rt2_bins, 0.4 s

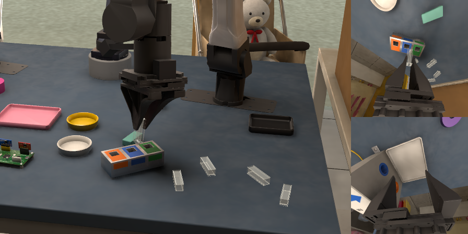R 395 -295 120, 2 -3 -100, -5 100 -3, 75. L 388 220 78, 19 8 -98, -72 69 -8, 12. Camera 1201 522 485, -87 -26 -42, -30 95 3

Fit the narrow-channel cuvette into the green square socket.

0 128 128 128 128 128 128 0 117 139 123 101 130 128 222
